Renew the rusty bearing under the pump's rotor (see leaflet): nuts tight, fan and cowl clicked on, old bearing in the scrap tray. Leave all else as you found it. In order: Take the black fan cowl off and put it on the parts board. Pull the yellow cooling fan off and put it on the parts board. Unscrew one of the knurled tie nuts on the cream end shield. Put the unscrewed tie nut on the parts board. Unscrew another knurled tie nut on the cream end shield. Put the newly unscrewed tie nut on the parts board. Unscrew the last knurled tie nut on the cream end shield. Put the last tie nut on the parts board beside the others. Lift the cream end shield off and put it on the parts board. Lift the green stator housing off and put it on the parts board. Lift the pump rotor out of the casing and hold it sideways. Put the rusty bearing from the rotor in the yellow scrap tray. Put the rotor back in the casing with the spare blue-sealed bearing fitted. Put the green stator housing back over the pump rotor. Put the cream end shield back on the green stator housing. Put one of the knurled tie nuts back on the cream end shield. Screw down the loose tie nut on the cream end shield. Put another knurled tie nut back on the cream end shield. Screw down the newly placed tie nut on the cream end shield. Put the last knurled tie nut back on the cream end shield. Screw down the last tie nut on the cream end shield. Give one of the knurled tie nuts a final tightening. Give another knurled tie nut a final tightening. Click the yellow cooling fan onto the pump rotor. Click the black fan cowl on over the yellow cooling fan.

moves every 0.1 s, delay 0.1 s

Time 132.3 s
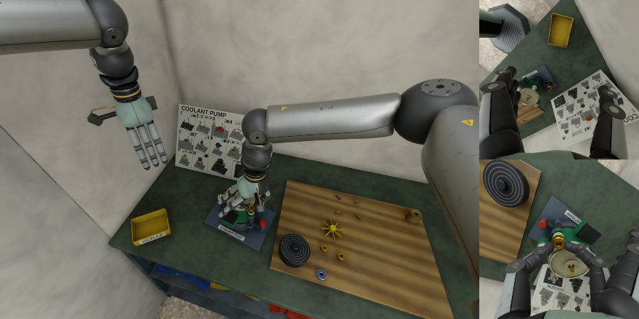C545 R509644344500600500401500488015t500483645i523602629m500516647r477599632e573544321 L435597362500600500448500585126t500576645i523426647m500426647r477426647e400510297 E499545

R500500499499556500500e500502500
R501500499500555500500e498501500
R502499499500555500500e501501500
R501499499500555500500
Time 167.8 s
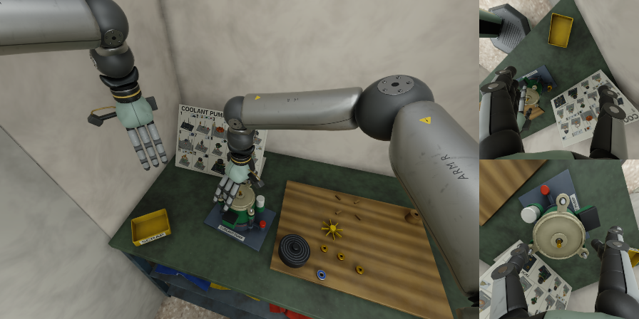C545 R500643359500600500426500433112t500435647i523580646m500565649r477583643e558544322 L435597362500600500448500585126t500576645i523426647m500426647r477426647e400510297 E499545

Rt500492498
Ri500500499r500498501
Rt500498500i500499500r500498501
R501504499t500504500i500495500m500496500r500495501
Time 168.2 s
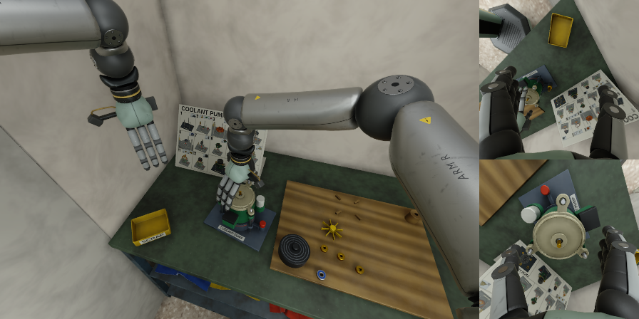C545 R500643359500600500426500433126t500425645i523575647m500574647r477575646e559544322 L435597362500600500448500585126t500576645i523426647m500426647r477426647e400510297 E499545

R501513499500500501500i500495500m500495500r500494500
R501518499i500496500r500495500
R501518499t500502500r500499500
R500513498t500502500i500499500m500499500r500499500
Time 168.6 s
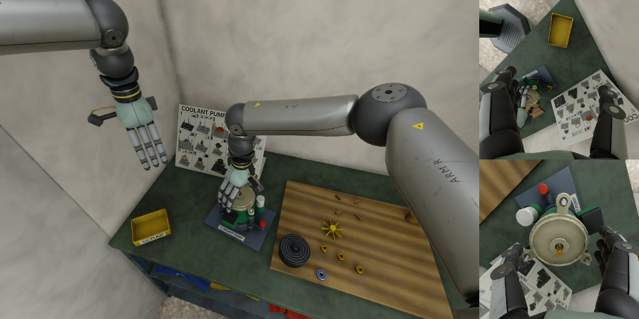C545 R500649359499600500426499433122t500430646i523569647m500569647r477568647e558547323 L435597362500600500448500585126t500576645i523426647m500426647r477426647e400510297 E499545

R501505498t500500499
R501500499t500499500i500501500r500499500
Rt500503501i500498501m500497501r500498501
Rt500501500i500499500m500499500r500499500
Rt500505500i500495500m500496500r500496500
